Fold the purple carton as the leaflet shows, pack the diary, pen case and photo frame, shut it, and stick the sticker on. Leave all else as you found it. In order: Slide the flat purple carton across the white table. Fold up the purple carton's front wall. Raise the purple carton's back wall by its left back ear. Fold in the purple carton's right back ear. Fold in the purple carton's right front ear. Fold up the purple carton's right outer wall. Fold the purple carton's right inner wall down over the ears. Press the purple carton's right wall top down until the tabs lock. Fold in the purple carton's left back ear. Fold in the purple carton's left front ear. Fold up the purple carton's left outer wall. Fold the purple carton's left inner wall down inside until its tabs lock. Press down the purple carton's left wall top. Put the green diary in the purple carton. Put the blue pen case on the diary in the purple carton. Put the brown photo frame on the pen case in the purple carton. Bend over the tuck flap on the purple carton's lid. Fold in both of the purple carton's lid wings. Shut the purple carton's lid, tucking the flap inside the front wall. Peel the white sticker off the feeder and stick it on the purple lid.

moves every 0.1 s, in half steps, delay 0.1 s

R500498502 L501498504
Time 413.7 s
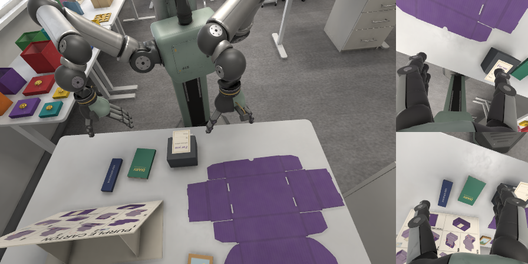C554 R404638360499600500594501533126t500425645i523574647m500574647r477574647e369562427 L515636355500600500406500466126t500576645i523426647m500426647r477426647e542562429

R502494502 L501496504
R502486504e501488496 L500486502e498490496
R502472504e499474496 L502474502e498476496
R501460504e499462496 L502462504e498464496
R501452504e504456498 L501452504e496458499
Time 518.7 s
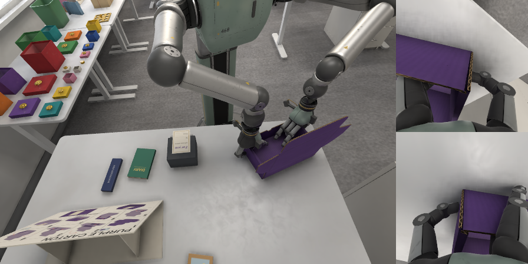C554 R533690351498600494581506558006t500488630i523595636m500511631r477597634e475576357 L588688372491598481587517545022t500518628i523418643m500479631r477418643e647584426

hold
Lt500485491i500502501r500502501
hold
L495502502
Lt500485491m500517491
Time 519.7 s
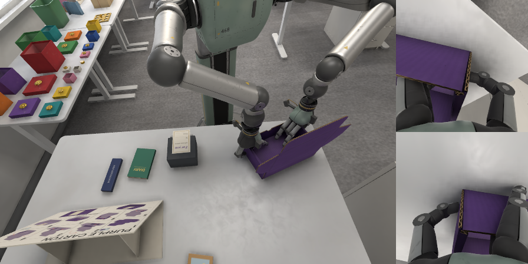C554 R533690351498600494581506558006t500488630i523595636m500511631r477597634e475576357 L589688372491598481587517546013t500516627i523422645m500485629r477423645e647584426

Lt500492495m500505498
Lt500493496m500504499
Lm500502499
L494500500499500502500t500494496
Lm500501500
Lt500493496m500502500
Lt500489493i500499499m500510495r500498499
Lt500487491i500499500m500515492
L494500500t500484490m500517491r500499500
Lt500482490i500501500m500518491
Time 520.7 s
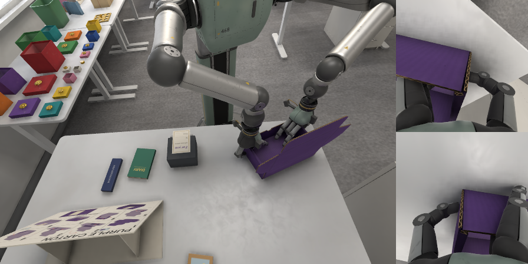C554 R533690351497600494581506558006t500488630i523595636m500511631r477597634e475576357 L589688372491598481587517546013t500516626i523422645m500485629r477422644e648584426

Lm500517492
Lt500483490i500501500m500513495
Lm500514494r500501500
Lm500515493
Ri500496503m500483488r500496503 Lm500515492
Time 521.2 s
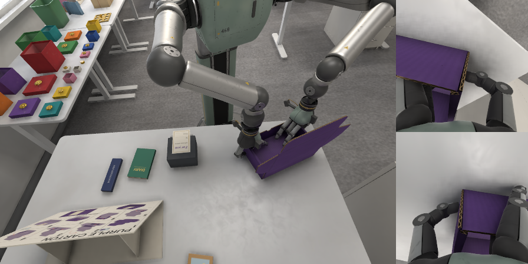C554 R532690351497600494581506558006t500488630i523595635m500511631r477597634e474576357 L589688373491598481587517545005t500512627i523422645m500489629r477422645e648584427

R501504504499500504500t500506497i500498502m500491495r500497502 L491500497500498500500
R501500504502502501500t500499500i500501500m500499500r500499500 L491500497501498496500
R501492503503504497500m500501500r500501500 L491500497503498492500
R501482503504504495500m500502500r500499501 L492500499505498493500
R501464503505502491500t500500499m500502500 L496500501504498495500
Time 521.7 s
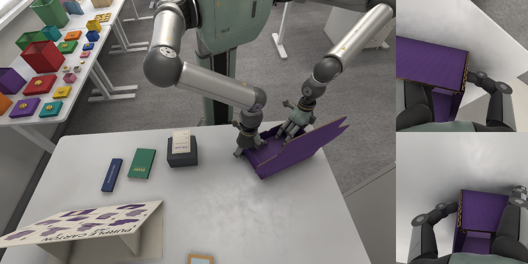C554 R532689351501600496583502556010t500484631i523595636m500511631r477597634e471576357 L588688372495599484588512547005t500511627i523422645m500489630r477423645e645584423

R501444503507500487500t500500499m500503500r500501500 Le490496488
R499422502507502486500t500496499m500505500
R498406499505508487500t500493498i500504496m500508500r500503497
R508412490504512489500t500490498i500505496m500509500r500504496e470458513
R525432479505514493500i500507494r500504497 Lt500483487m500519490
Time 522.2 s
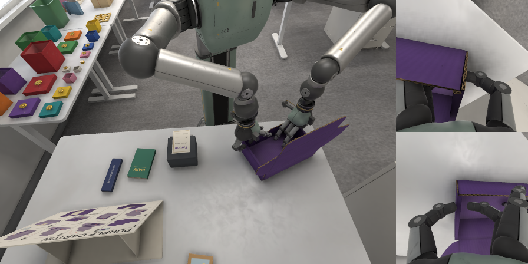C554 R533671351512599500584490553021t500480630i523595635m500518631r477596635e459569359 L588688372496599484588511547005t500510627i523422644m500488630r477423645e644583422

R552460468504516499500t500497500i500507494r500506495
R578490454503516503500i500504496r500507494
R593508459502516505500t500501500i500503497r500504497
R595512477501512504500
R597510501499508502500i500503498
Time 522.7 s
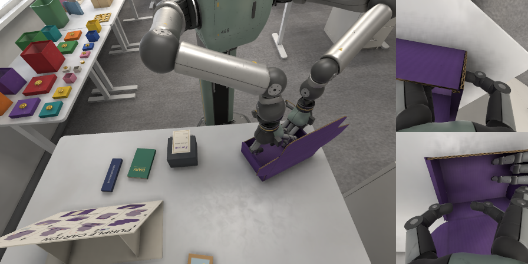C554 R553665341511599502591489539030t500475629i523599632m500523631r477602630e479567359 L588688372496599485588510547004t500510627i523422644m500487630r477423645e644583422

R597510524e603512516
R599510538i500503497
R598510540501500498500
R598516540507500487500
R595522538515500476500
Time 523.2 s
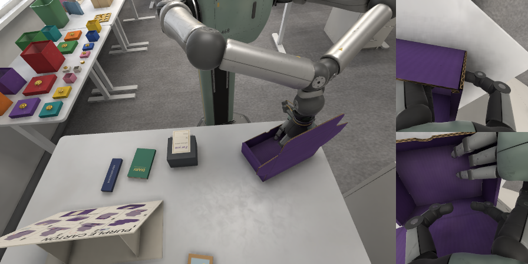C554 R581669349514599504592486537030t500475629i523602629m500523631r477603629e503572364 L588688372496599485588511547004t500509627i523422644m500487630r477423645e644583422

R567518526514500478500
R526508509
R503500503
hold
hold
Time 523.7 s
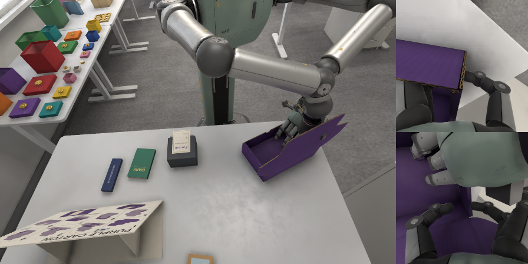C554 R590671352523597510590475536030t500475629i523603629m500523631r477603629e506577364 L588688372496599485588510547004t500509627i523422644m500487631r477423645e644583422

hold
hold
R495498502
R492498504
hold
R497498501
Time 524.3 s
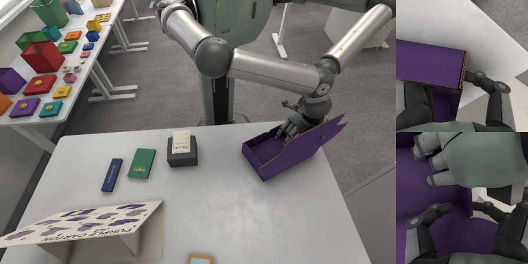C554 R589671352523597510590475536030t500475629i523603629m500523631r477603629e504577364 L588688372496599485588510547004t500509627i523422644m500487631r477423645e644583422

hold
R497498501501498498500
R494502500501494498500 Lt500487490i500501501m500514495r500501501
R491506497500490500500 Lt500489492m500509497
R493504495500492500500 Lt500492494m500507498
L497502501t500493495m500506498
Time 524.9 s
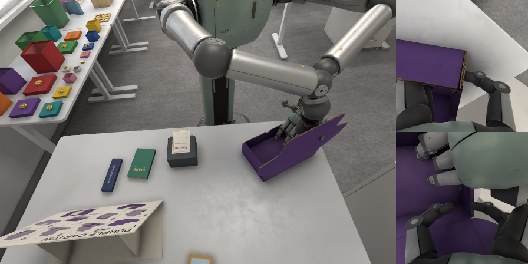C554 R589672352523597511588474540030t500475629i523603629m500523631r477603629e504577363 L588688372497599485588510547004t500509627i523422645m500487631r477423645e644583422

Lt500494496m500505498
Lt500495498r500499500
Lt500496498m500504498
R499500504 Li500499499m500504499r500498499
R501502504 Lt500497499i500498499r500498499
R499506502 Li500496498r500497498
R497510501 Li500496498m500504499r500496498
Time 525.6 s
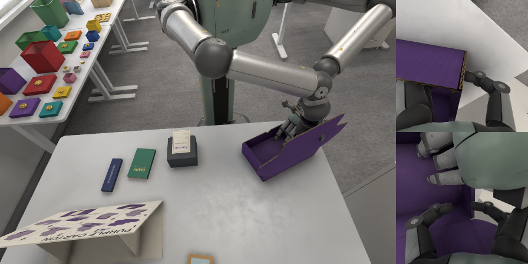C554 R589673352523597511587474541030t500475629i523603629m500523631r477603629e505578364 L588688372496599485587511547005t500509628i523420644m500486631r477421645e644583422

R497514501 Li500496498r500496498
R497514501 Li500497498m500503499r500496498
R496516501
R494520500 Li500497499r500498499
R494520500m500501504 Lr500498499
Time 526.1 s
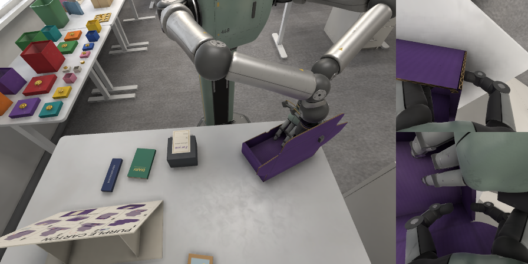C554 R589675352524596511587473541030t500475629i523603629m500522627r477603629e504580363 L588688372496599484587511547006t500509628i523416642m500486631r477416642e644583422

R492520499 Li500498499
R492520499m500502506
Rm500502507
Rm500502508
hold
Rm500502509
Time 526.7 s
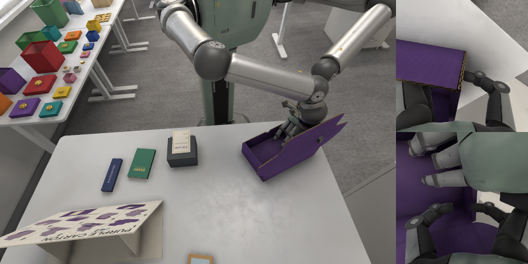C554 R589675352525596512587472541030t500475629i523603629m500523627r477603629e504580363 L588688372496599484587511547006t500509628i523414641m500486631r477415642e644583422

Rm500502509 Lt500498499i500499500r500499499
Rm500502509 Lt500499500i500498499r500497498
Rm500503509 Li500497498m500503499r500496497
Rm500503509 Li500496497m500502499r500494497
Rm500503509 L497502501i500494496r500494496
Rm500503509 L497504501t500499500i500494496r500495497
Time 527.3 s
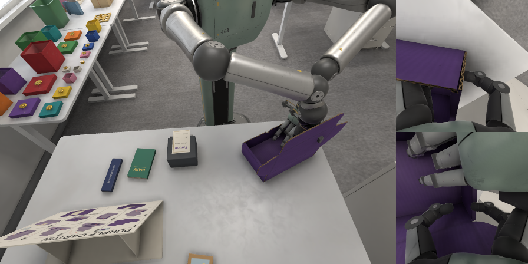C554 R589675351525596512587472541030t500475629i523603629m500523629r477603629e504580363 L588688372496599484587511547006t500509628i523411639m500486631r477409638e644583422

Li500495497r500496497
Rm500504509 L498504499i500496497r500496497
Li500497498
Lr500498498
Rm500505509 Li500498498r500498499
Lt500500501i500499499
R496510501e516494508 Lt500499500m500501500r500501500
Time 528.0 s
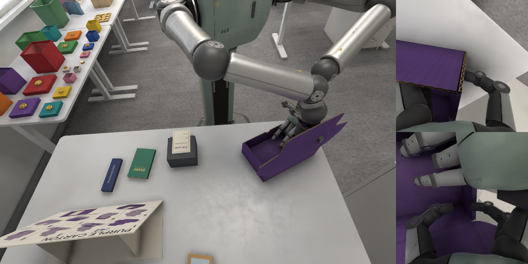C554 R589674351526596512587472541030t500475629i523603629m500523630r477603629e503580363 L588689372496599484587511547006t500510628i523403634m500486631r477402633e644584422

R496492501 L499498502t500501500i500501501m500499500r500502501
R491478501498500506500 L499496502i500501501
R482466498498500506500m500505503 L497494501t500501500m500499500
R452458487495500509500m500500497 Lt500501500m500499500
R420460475493500512500m500497493 Lt500503500m500497500
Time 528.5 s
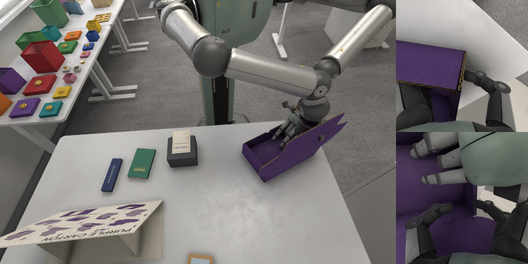C554 R587670351523597511587475541034t500475629i523603629m500527639r477603629e503575363 L588689372496599485587511547008t500511628i523403634m500485631r477404634e644583422

R401462467493500512500m500496493 Lt500508500i500498499m500494500r500499499
R402466465495500513500 Lt500511501i500496497m500494500r500496497
R434478476497500509500 Li500496496r500495496
R475490493 Li500497497m500499499
L501500503t500503500r500497498
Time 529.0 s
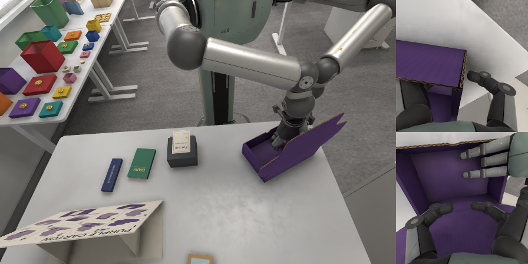C554 R565661343513599506589486542030t500475629i523603629m500523631r477603629e489566360 L588688372496599485588511547024t500520629i523400632m500478631r477400631e644583422

Li500498498
R499500502
Re509496503 Li500499499
hold
hold
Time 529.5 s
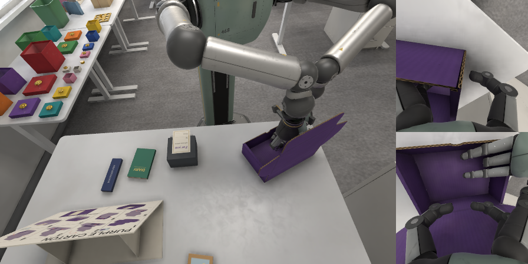C554 R565661343512599506589486542030t500475629i523603629m500523631r477603629e489565361 L588688372496599484588511547025t500522629i523398629m500479630r477398629e644583422

R499496504 L499496502
R497486501e506490500 L499484502e497484497
R497468501e506472500 L497468501e497466497
R497452501e506458500 L497454501e497456497
R497446503e506454502 L499448504e498454499
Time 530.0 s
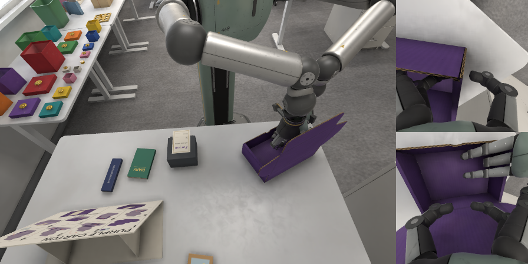C554 R565656343512599507589486542030t500475629i523603629m500523631r477603629e489559361 L588683372496599484588511547026t500522629i523398629m500479630r477398629e644576422

R499450504e506458502 L499448502e500456500
R499454502e506462502 L499454502e500460500
R499462502e506468500 L498462499e499466497
R497474501e507472498 L497474501e497472497
R497488501 L497486501e497482497
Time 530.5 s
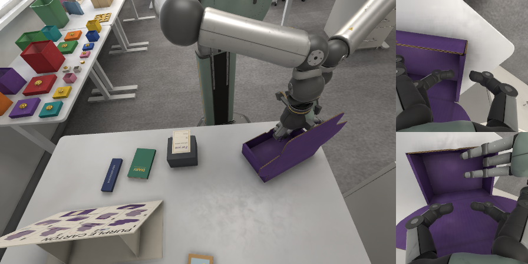C554 R565644343512599507589486542030t500475629i523603629m500523631r477603629e489548361 L588671372496599484588511547026t500522629i523398629m500479630r477398629e644566422

L499496502
hold
hold
hold
R455512495499490502500 L497458503502504505500
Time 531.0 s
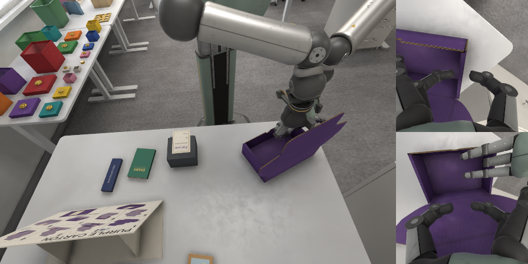C554 R565644343512599506589486542030t500475629i523603629m500523631r477603629e489548361 L588671372496599484588511547026t500522629i523398629m500479630r477398629e644565422

R414528486499482504500 L504426506507508511500
R394536481497478501500 L536434513509506505500
R396536482497476501500 L568464522510504495500
R395536484499476504500e435504498 L584478526512502491500e525476532
R397534484499478504500e436500500 L590482526512500491500e520476533
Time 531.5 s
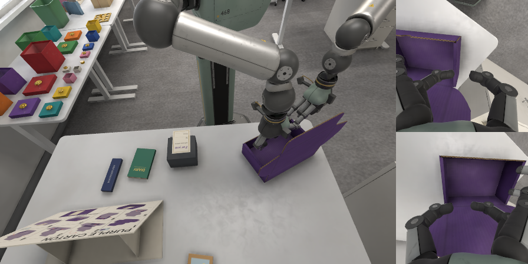C554 R545651339510599507582488556030t500475629i523603629m500523631r477603629e474549358 L596659375493599490589510544026t500522629i523398629m500479630r477398629e650558429

R396522493497478503500 L592482527512500491500e520478533
R391512501497476503500 L584482526512500491500
R388504509497476503500e412504513 L549486518
R388502511497478503500e407514517 L516494508
R388502509497478501500e413508524
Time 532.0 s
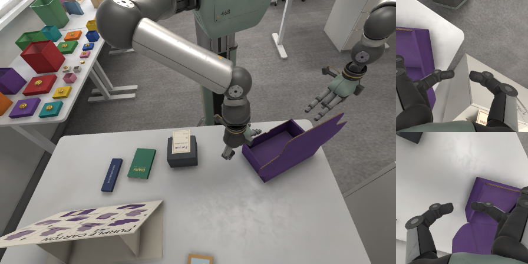C554 R516657338505600506568492573030t500475629i523603629m500523631r477603629e453549360 L617655381499600499590501544026t500522629i523398629m500479630r477398629e655553438

R390504509497478501500e415512529
R390502509497478503500e416520533
R390502511497476503500
R390502511497476503500 L499498502
R392502510497478503500e420522550
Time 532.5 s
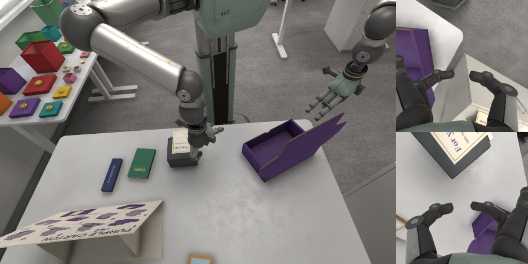C554 R483658341503600505549495587030t500475629i523603629m500523631r477603629e423553373 L618655381500600500590500544026t500522629i523398629m500479630r477398629e655553438

R390502509497478503500e423528555
R390502509497478503500
R390502509497478503500
R390500509495476502500
R394502511495476502500
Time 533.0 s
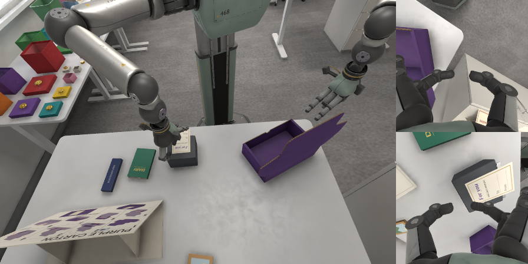C554 R456659344501600503532497595030t500475629i523603629m500523631r477603629e406559387 L617655381500600500590500544026t500522629i523398629m500479630r477398629e655553438

R394506511497478503500
R401524509497484501500
R414546509497492501500
R423566508499496502500
R432570507
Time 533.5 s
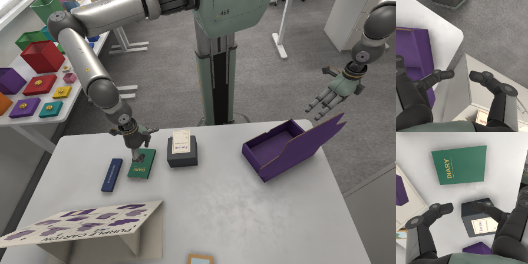C554 R427667347500600500515500599030t500475629i523603629m500523631r477603629e393568405 L617655381500600500590500544026t500522629i523398629m500479630r477398629e655553438

R460542505
R485514505
hold
hold
hold
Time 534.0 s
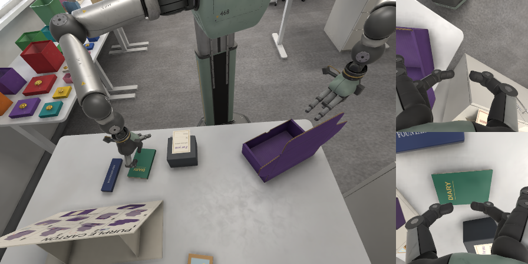C554 R419675348500600500514500599030t500475629i523603629m500523631r477603629e392569407 L617655381500600500590500544026t500522629i523398629m500479630r477398629e655553438

hold
R504496501 L501500503
L503500503
hold
hold
hold
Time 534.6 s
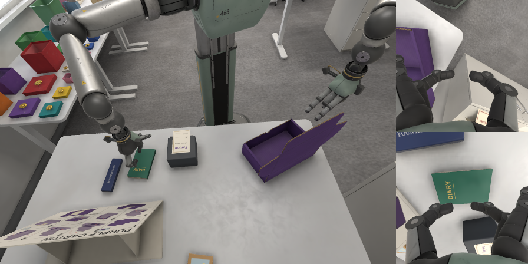C554 R420675348500600500514500599030t500475629i523603629m500523631r477603629e392569406 L618655381500600500590500544026t500522629i523398629m500479630r477398629e655553438

Rt500500501
Rt500490506m500510506
Rt500466512m500536513
Rt500440505m500563506
Rt500435492m500565492r500500499
Rt500452486
Rr500500499
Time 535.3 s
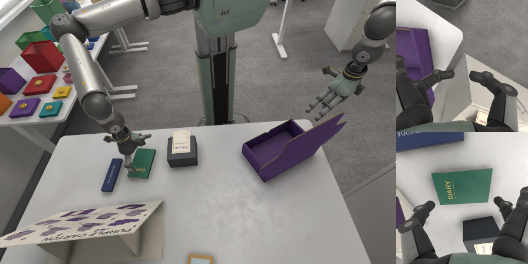C554 R420675348500600500514500599126t500426640i523603629m500581641r477602629e392569406 L618655381500600500590500544026t500522629i523398629m500479630r477398629e655553438

Rt500487491m500509494
hold
R501500503t500499500i500498501m500498501r500498501
R495518507t500505505i500494504m500492505r500494504
R492538510t500509508i500490505m500489507r500491505
